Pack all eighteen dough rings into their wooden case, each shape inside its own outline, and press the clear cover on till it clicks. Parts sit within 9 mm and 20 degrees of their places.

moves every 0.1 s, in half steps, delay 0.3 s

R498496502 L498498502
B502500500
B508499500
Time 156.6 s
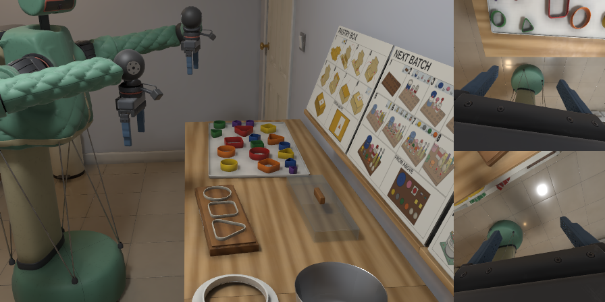C523 R428621562500600500485500401110e312585515 L462604719500600500485500401110e443579840

B516497500
B523495500
B528495500
B532494499
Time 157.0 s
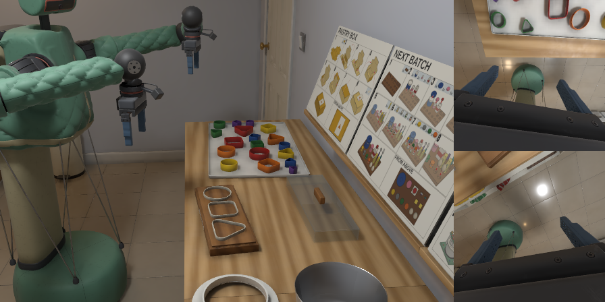C523 R430620562500600500485500401110e314585515 L464603718500600500485500401110e445579839

B533494499
B534494500
B530495500
B524495500
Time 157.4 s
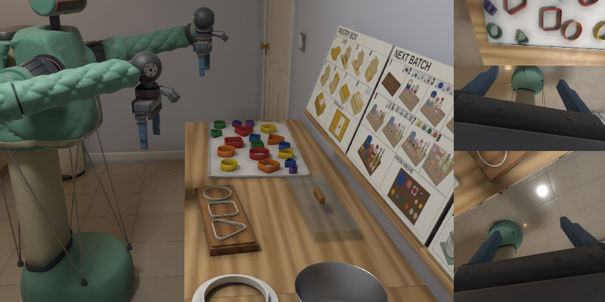C523 R444621557500600500485500401110e328585510 L478604713500600500485500401110e459579834

B517497500
B510498500
hold
hold
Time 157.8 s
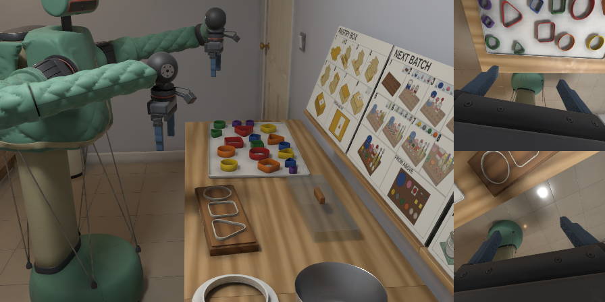C523 R453621554500600500485500401110e335585507 L487604710500600500485500401110e467579831

hold
hold
hold
hold
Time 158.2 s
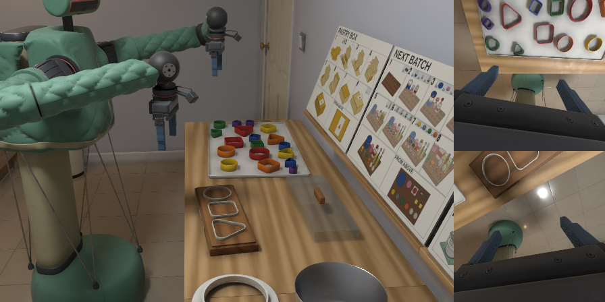C523 R453620553500600500485500401110e338585506 L488603710500600500485500401110e469579831

hold
hold
R511502515500500498460 L500498524e489488515
R530508528500500498460 L505498548e471476538
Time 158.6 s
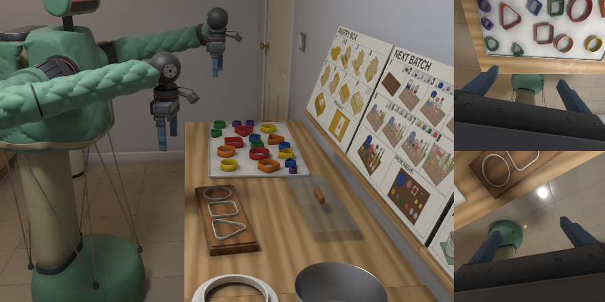C523 R454621553500600500485500401110e338585506 L489604709500600500485500401110e470579830

R555516550498500496460 L511496583e453486567
R572522565498500496460 L515498607e445508579
R579524571498498496476 L516498619
R580526569 L516500619
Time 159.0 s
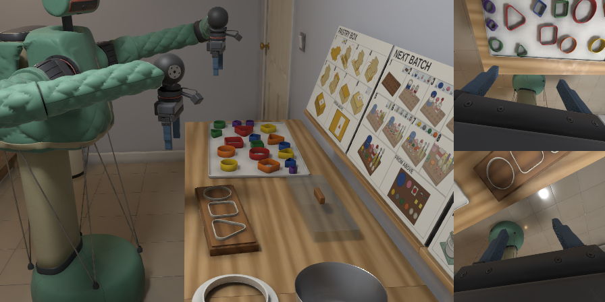C523 R458623557501600500485500401072e341583506 L489604716500600500485500401110e466576835

R582528570500500496500 L514498619
R582528570500500494500e608466531 L514496617e433516568
R580526569 L514496615e432516566
R580524569500500496500 L514496617e434518558
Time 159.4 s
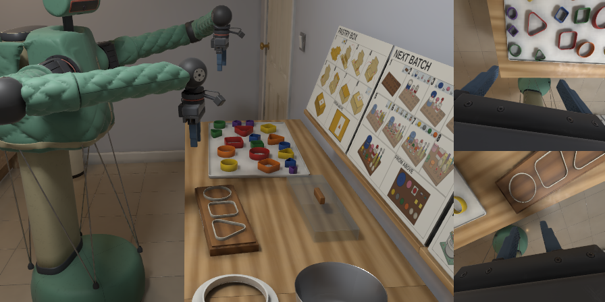C523 R477630573503600499486500401040e365574511 L494604743500600500485500401110e449580857

R579526571500500496500 L514498619e437518550
R584526570498500494500 L516498619e435514548
R584528568498500494500 L516498617
R584528568 L516496619
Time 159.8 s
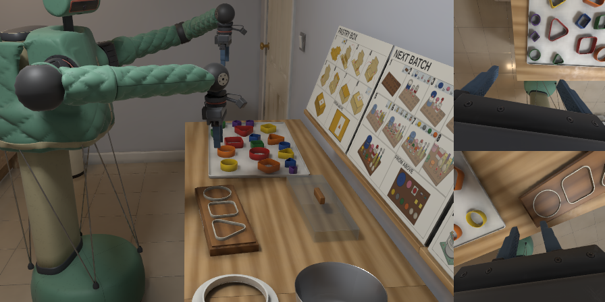C523 R492635585505600499486500401040e381569516 L496604764500600500485500401110e437582868

R584528566500498496500 L514496617
R584528564500498494500e602502565 L514496617
R584526560 L515496613
R586526558500500494500 L514496615
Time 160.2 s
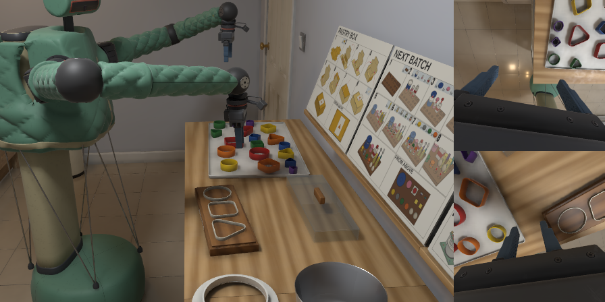C523 R510641600507600498486499401040e402567526 L500604789500600500485500401110e422586878

R591528552 L515498613
R595528546500500494500 L513496609
R600528535e585524578 L510496587
R597532522498500496500e577524577 L506496559
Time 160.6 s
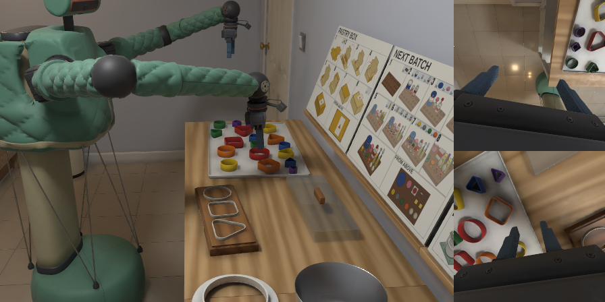C523 R531649614510599498486500401040e424569542 L504604817500600500485500401110e406589886

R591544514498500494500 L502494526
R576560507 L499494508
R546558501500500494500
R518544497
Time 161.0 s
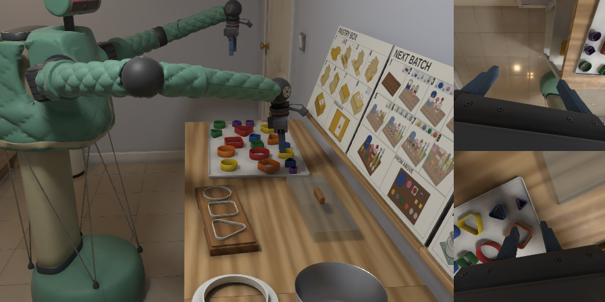C523 R550655620512599498486500401040e436572553 L507604831500600500485500401110e402590888

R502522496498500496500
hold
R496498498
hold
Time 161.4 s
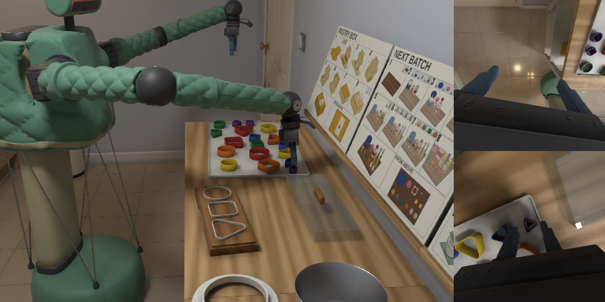C523 R559667621515599498487500401040e444580560 L507604831500600500485500401110e401590888

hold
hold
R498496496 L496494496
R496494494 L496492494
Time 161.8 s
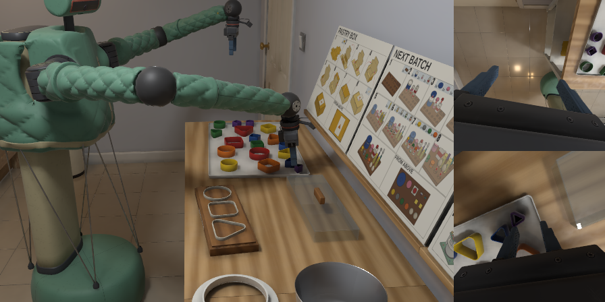C523 R559667621515599497487499401040e444580560 L507604831500600500485500401110e401590888

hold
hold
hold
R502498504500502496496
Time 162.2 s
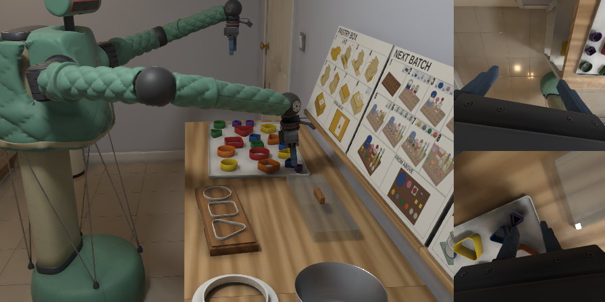C523 R559667621515599497487499401040e443580560 L507603831500600500485500401110e401590888

R507500511499508490500
R513502519499514488500 L496496498
R519502523499520488500
R517502519499518488500
R511500515497512488500
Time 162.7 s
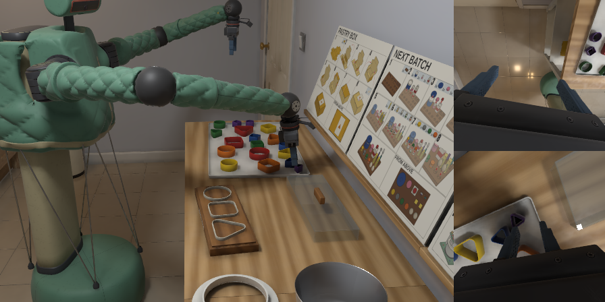C523 R559667622518598497484500401036e444579560 L507603831500600500485500401110e401590888

R504498506
hold
hold
hold
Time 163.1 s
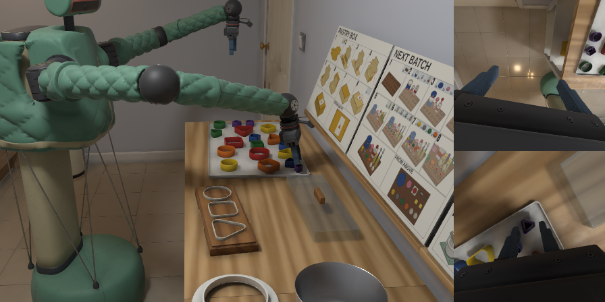C523 R563668626526596493473500404036e446579563 L507604831500600500485500401110e401590888

R498498498
hold
hold
R498498500
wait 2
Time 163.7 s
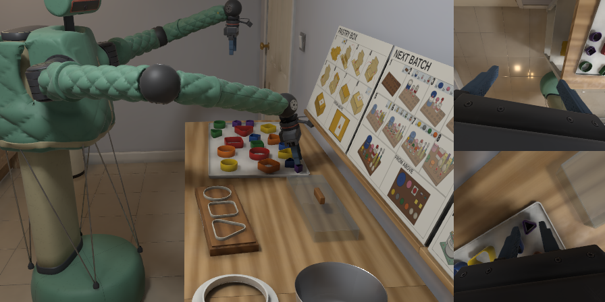C523 R563668626527596492472500404036e446579563 L507604831500600500485500401110e401590888

hold
R498504498
R498514496
R498524496e515520517
R498526498e513518517
R498518500
R498508500
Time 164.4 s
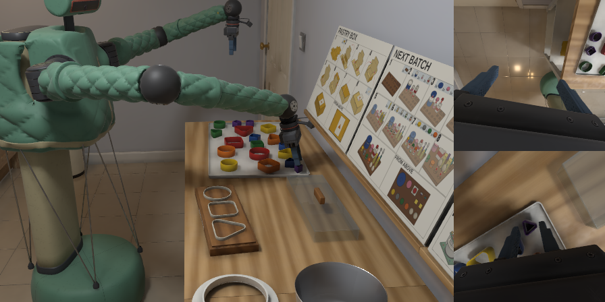C523 R564670626527596492472500404036e447580564 L506603831500600500485500401110e401590888

hold
R496498498500500500482
hold
hold
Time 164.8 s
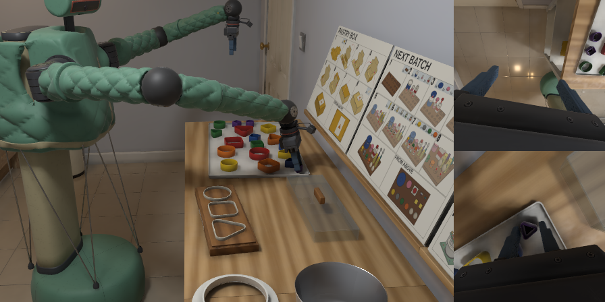C523 R564674626527596492472500404036e447581565 L507603831500600500485500401110e401590888

hold
R498494500
R498476500
R494454498
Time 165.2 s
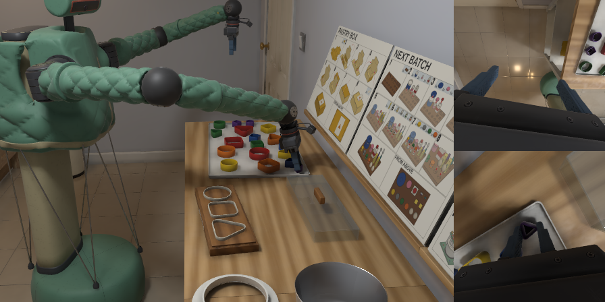C523 R564674626526596492472500404027e447581564 L507603831500600500485500401110e401590888

R478426497
R456414495
R424426495
R398458489e455468453
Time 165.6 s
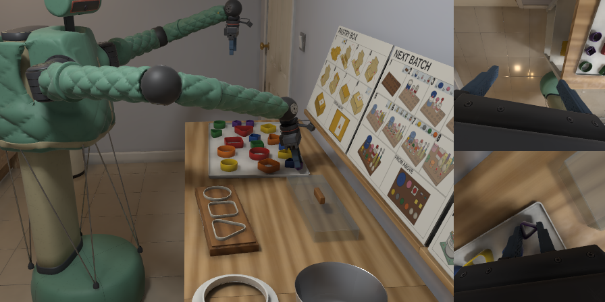C523 R563669626526596492472500404027e445577563 L507604831500600500485500401110e401590888

R389484477500502500500
R392494461
R402500437502502502500
R417500416502502502500
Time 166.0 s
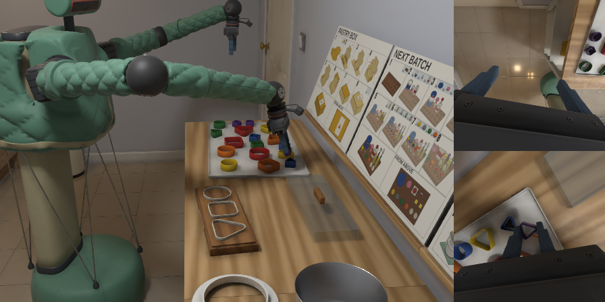C523 R549657625527596492472500404027e437570554 L506603831500600500485500401110e401590888

R430500401e426506437
R439500394500502502500
R447498392
R451500389500504500500
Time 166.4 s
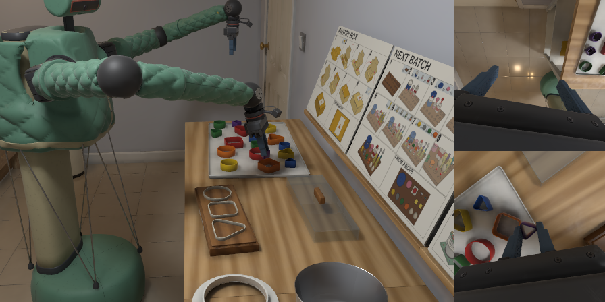C523 R528656611527596492471500404027e416569535 L507603830500600500485500401110e402590888

R457498387e429518455
R461498387e434512464
R465498389498502502500
R465500387
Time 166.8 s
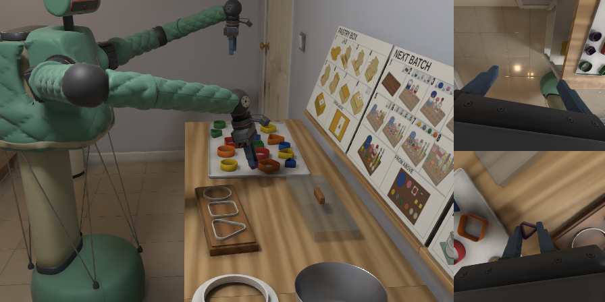C523 R518656591527596492470500405027e402572525 L506603831500600500485500401110e401590888

R465496385500502500500
R466496383e438520474
R464498385500502500500e441516478
R465498387e449516483
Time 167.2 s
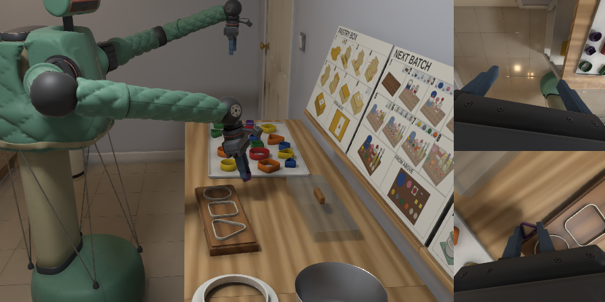C523 R510656565526596491468500405027e382576515 L507603831500600500485500401110e402590888

R466500383500504500500e451518485
R467498388 Le508496497
R467500390
R465504391498502500500
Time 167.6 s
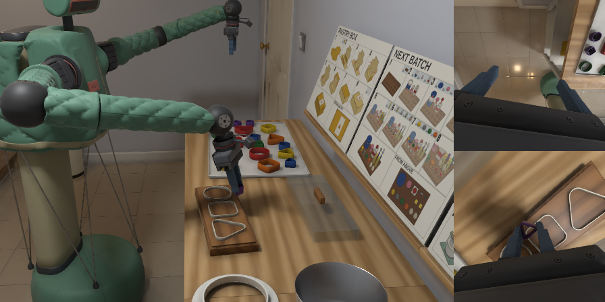C523 R503656541526596491467500406027e367580510 L506603830500600500485500401110e402590888

R473514420
R485518451
R493512480
hold
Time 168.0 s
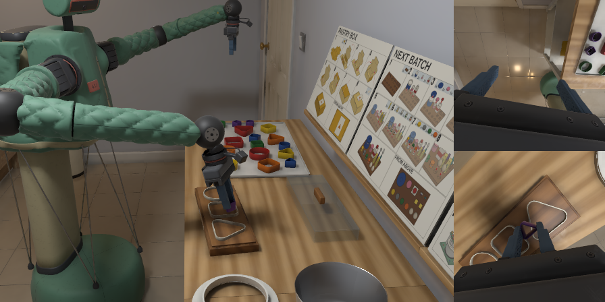C523 R497657521526596491466500406027e359583508 L506603830500600500485500401110e401589888

hold
hold
hold
hold
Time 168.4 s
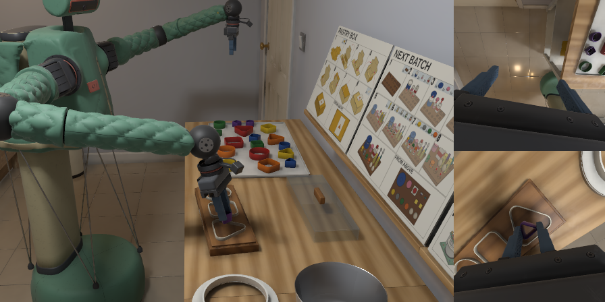C523 R496660514526596490466500406027e357585508 L507603830500600500485500401110e402590888

hold
R500496504
hold
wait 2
R500506502500502500500
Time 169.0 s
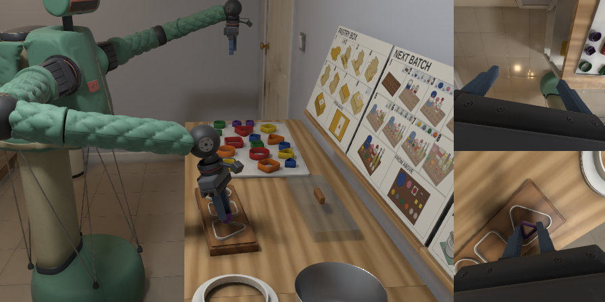C523 R496660515526596490466500406027e357585508 L506603830500600500485500401110e402590888

R500514504
R500522502
R500526502
R498526500
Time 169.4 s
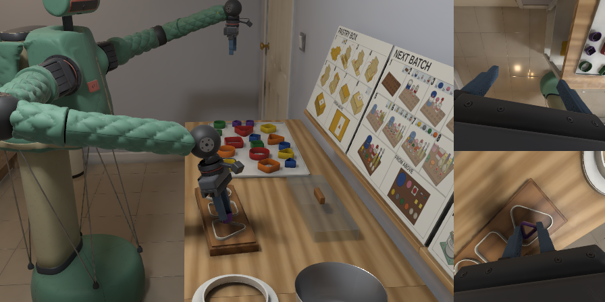C523 R496661515526596490465500406027e357585508 L506603830500600500485500401110e402589888

R498522500
R498512500
R498504502500500498510
R498498502500500500508
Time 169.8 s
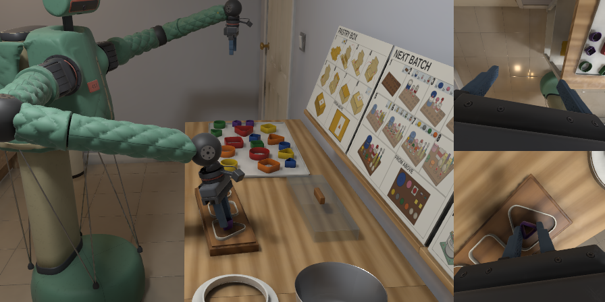C523 R496667515526596490465500406027e358586508 L507603830500600500485500401110e402590888

R498498500
R498498500500500500500
R498494500
R498478500e510488503
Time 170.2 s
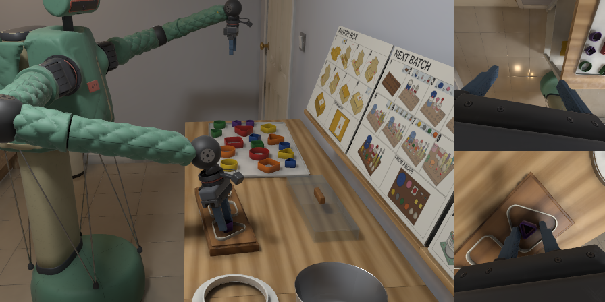C523 R496668515526596490465500406035e358587508 L506603830500600500485500401110e402590888

R502462506
R516456537
R533460572500496500515
R546474595500494502500e577472519
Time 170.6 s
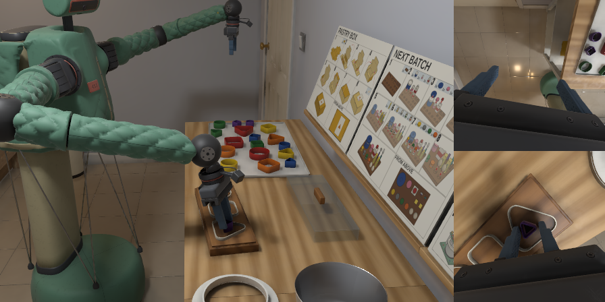C523 R496664515526596490465500406035e358585508 L506603830500600500485500401110e401589888

R547488601502494504500e587472524
R547494601502494504500e586478526
R546498599502494504500e590482530
R547496601502494504500e592480534
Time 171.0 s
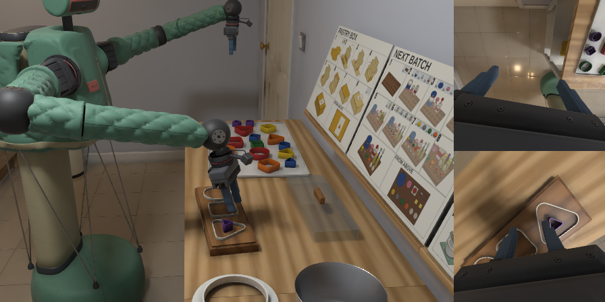C523 R504659530525596491467500406050e366582510 L506603830500600500485500401110e401589888

R548496599502496504500e594482538
R547496601502494504500e595482542
R546498599502494504500
R547498601502494502500
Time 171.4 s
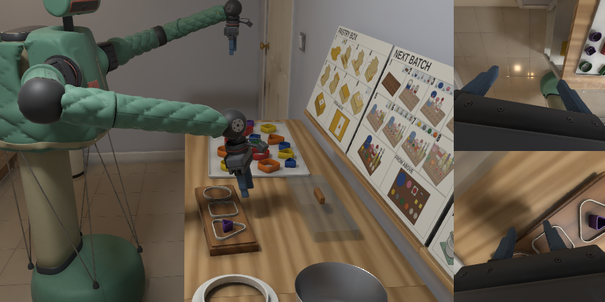C523 R515659554522597493471500404050e386576517 L507603830500600500485500401110e402590888

R548498599502494502500
R547498601502494504500e594490558
R547498601502494504500e596488564
R546496599502494504500
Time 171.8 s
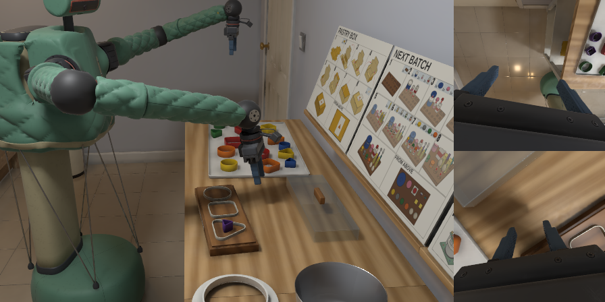C523 R526659575520598495475500403050e403574525 L507604831500600500485500401110e401590888

R548496599502494504500
R546498595502494504500
R546498597502494504500e585504576
R546498599502494502500e583504580
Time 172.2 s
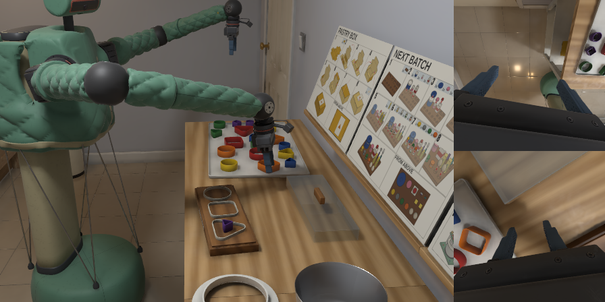C523 R536659596516599496480500402050e420571537 L507604831500600500485500401110e401589888

R546496599500494502500e581508584
R546500597500494504500e577514585
R546502595502496504500e576518589
R546516593502496502500
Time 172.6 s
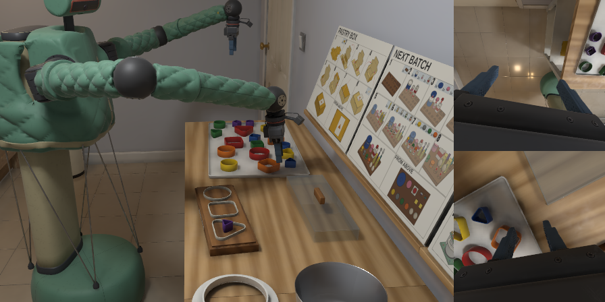C523 R546659617514599497484500401050e435571552 L507604831500600500485500401110e401590888

R542530587500494500500
R524540556
R511536523
R500522502
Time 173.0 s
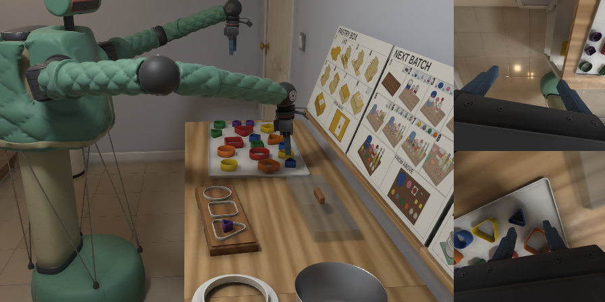C523 R556663637511599498488500401050e449575568 L507604831500600500485500401110e401589888

hold
R498496498
hold
R498500500
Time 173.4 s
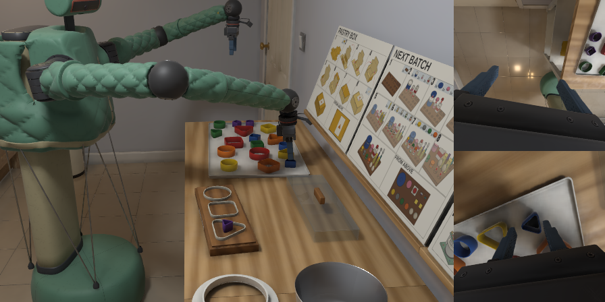C523 R558669640511599498488499401050e451578571 L507603830500600500485500401110e401589888

R498506496
R499514492
R499520492
R498524496
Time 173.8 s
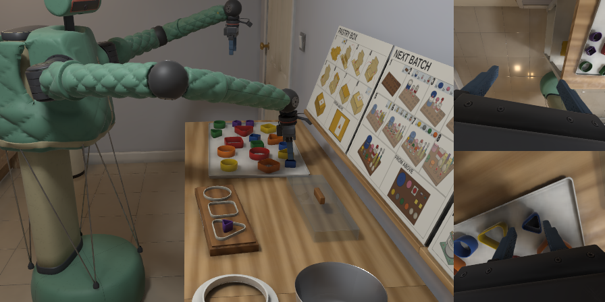C523 R558669641511599498488499401050e451578571 L506604831500600500485500401110e401589888

R498518500
R498510500
hold
hold
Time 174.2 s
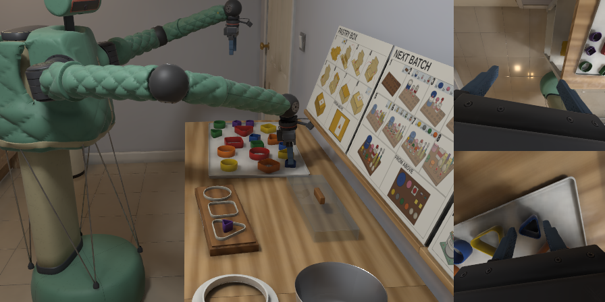C523 R558674640511599498488500401050e451580571 L507603830500600500485500401110e401589888

R496496498500500498478
hold
R498496500
hold
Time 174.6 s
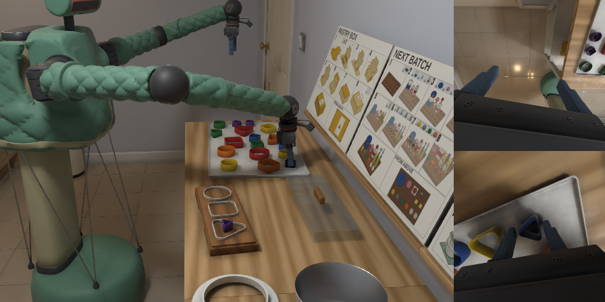C523 R558675640512599498488500401050e452581571 L507604831500600500485500401110e401589888

R498494500
R498478498
R496456496e503484510
R489430481500504500500
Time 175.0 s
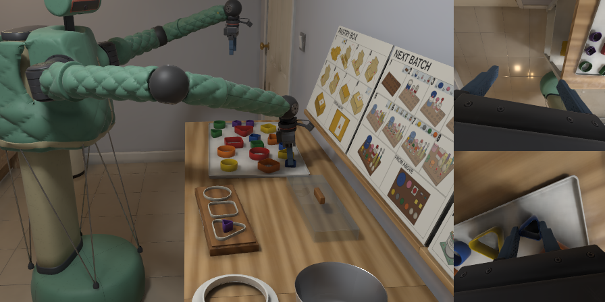C523 R558675640512599498488500401038e452581571 L507603831500600500485500401110e401589888

R480416465500510500500
R468428436502518500500
R456454413502526502500
R449480398500530502500e456488445
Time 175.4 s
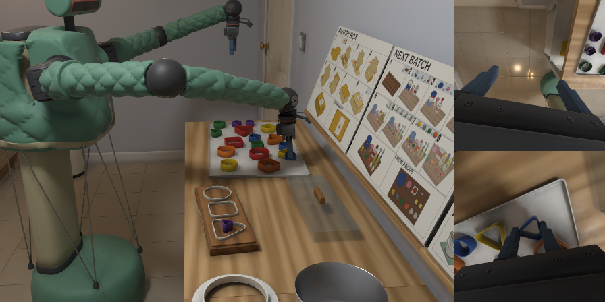C523 R557662636512599498485499401038e448574568 L507604831500600500485500401110e401590888

R449490396500530500500e455490447
R450496401500530500500e453500447
R449498396500530502500e451506447
R447496396500530502500e449504449
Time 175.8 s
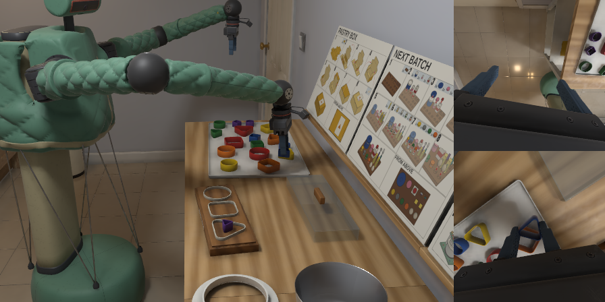C523 R547656617512599496466500406038e436569554 L506603830500600500485500401110e401589888

R447496394500530500500e447502450
R447498396500530500500e447506452
R447496396500532500500e447510454
R447500396500532500500e449510459
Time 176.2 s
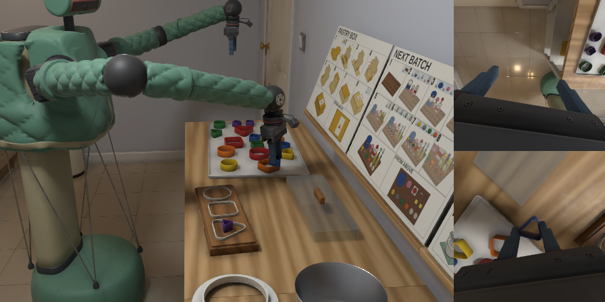C523 R537656596510599494446500416038e423568540 L506603831500600500485500401110e401590888

R449498396500530500500e448506463
R449496398500530500500
R447498396500530502500
R449500398500530502500
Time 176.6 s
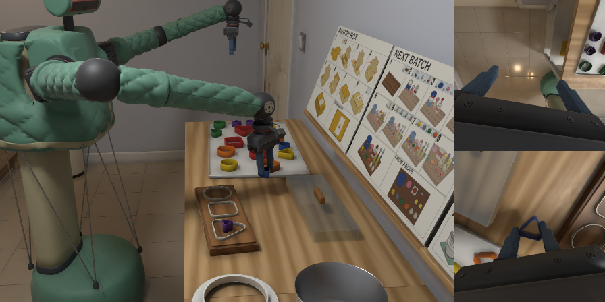C523 R526656575509599492429500430038e408569530 L506603830500600500485500401110e401590888

R447498394500530500500e450512471
R449496398498530500500e452508475
R447496396498530500500e450512475
R447498398500530500500e451516477
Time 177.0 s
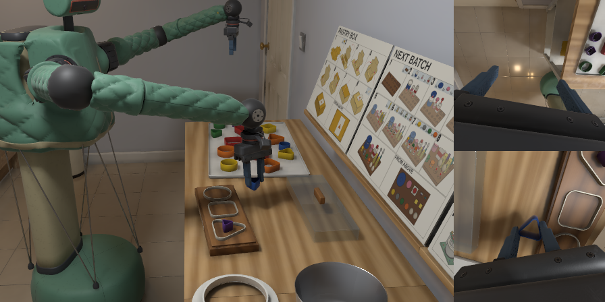C523 R516657553506599490415500447038e394571521 L506603830500600500485500401110e401590888

R447498396500530500500e451516479
R449502398500530500500
R450508404500530500500e459534481
R463514429500522500500e475538486
